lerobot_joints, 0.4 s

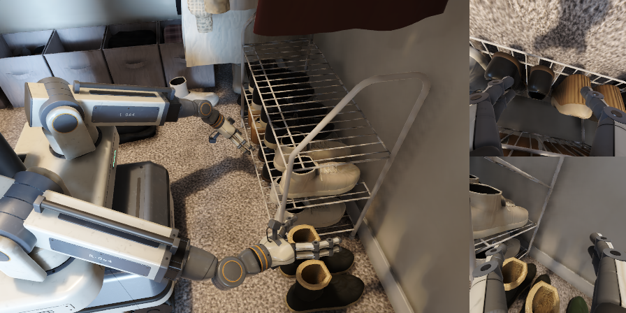R joints 18 70 9 101 -40 -46, 658 -207 352, 92 36 -16, 39 -82 42, 126, tips 0 -75 146, 12 74 147, -12 74 147. L joints 23 65 31 29 -31 -120, 585 327 162, 64 0 -77, -17 97 -15, 105, tips 0 62 146, 12 -61 147, -12 -61 147. Torso joints 29. Camera 408 -585 1069, 10 67 -73, 99 -16 -1
{"right_j1.pos": 18.1, "right_j2.pos": 69.8, "right_j3.pos": 8.8, "right_j4.pos": 100.5, "right_j5.pos": -39.6, "right_j6.pos": -46.0, "right_grip.pos": 100, "right_thumb_x.pos": 0.0, "right_thumb_y.pos": -74.9, "right_thumb_z.pos": 145.6, "right_index_x.pos": 11.5, "right_index_y.pos": 73.7, "right_index_z.pos": 146.7, "right_middle_x.pos": -11.5, "right_middle_y.pos": 73.7, "right_middle_z.pos": 146.7, "left_j1.pos": 22.7, "left_j2.pos": 65.3, "left_j3.pos": 31.2, "left_j4.pos": 29.1, "left_j5.pos": -30.9, "left_j6.pos": -120.4, "left_grip.pos": 83, "left_thumb_x.pos": 0.0, "left_thumb_y.pos": 61.7, "left_thumb_z.pos": 145.7, "left_index_x.pos": 11.5, "left_index_y.pos": -60.6, "left_index_z.pos": 146.6, "left_middle_x.pos": -11.5, "left_middle_y.pos": -60.6, "left_middle_z.pos": 146.6, "t1.pos": 28.9}

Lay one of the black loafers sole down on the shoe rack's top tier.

{"right_j1.pos": 18.1, "right_j2.pos": 69.8, "right_j3.pos": 8.9, "right_j4.pos": 100.6, "right_j5.pos": -39.6, "right_j6.pos": -46.0, "right_grip.pos": 100, "right_thumb_x.pos": 0.0, "right_thumb_y.pos": -74.9, "right_thumb_z.pos": 145.6, "right_index_x.pos": 11.5, "right_index_y.pos": 73.6, "right_index_z.pos": 146.8, "right_middle_x.pos": -11.5, "right_middle_y.pos": 73.6, "right_middle_z.pos": 146.8, "left_j1.pos": 20.9, "left_j2.pos": 62.3, "left_j3.pos": 44.0, "left_j4.pos": 39.4, "left_j5.pos": -23.3, "left_j6.pos": -141.7, "left_grip.pos": 83, "left_thumb_x.pos": 0.0, "left_thumb_y.pos": 62.1, "left_thumb_z.pos": 145.5, "left_index_x.pos": 11.5, "left_index_y.pos": -60.8, "left_index_z.pos": 146.4, "left_middle_x.pos": -11.5, "left_middle_y.pos": -60.8, "left_middle_z.pos": 146.4, "t1.pos": 29.0}
